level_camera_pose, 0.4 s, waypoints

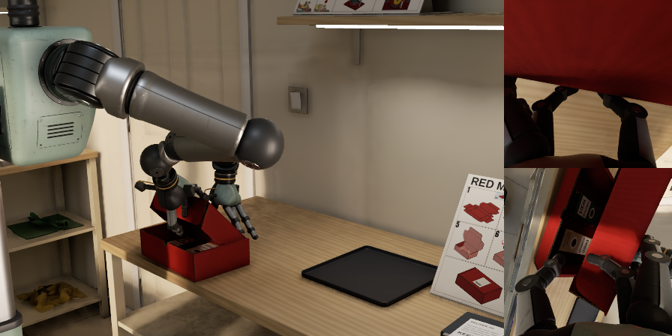R -192 530 1673, 17 77 61, 21 -64 74, 32, tips 0 -45 145, 23 82 144, 0 5 143, -23 78 145. L -101 631 1821, -8 100 -3, -74 -4 67, 27, tips 0 23 145, 23 -99 131, 0 -22 146, -23 -101 130. Base. Camera 685, -1 24 97, 100 3 0
R452633668517577561521436574032t500500500i500500500m500500500r500500500 L475658705492600497426496567027t500500500i500500500m500500500r500500500 B500500500

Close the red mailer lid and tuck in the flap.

R452637668518584550529447579038t500499500i500489505m500505502 L474658705492600497426496568028t500500501i500490491r500498498
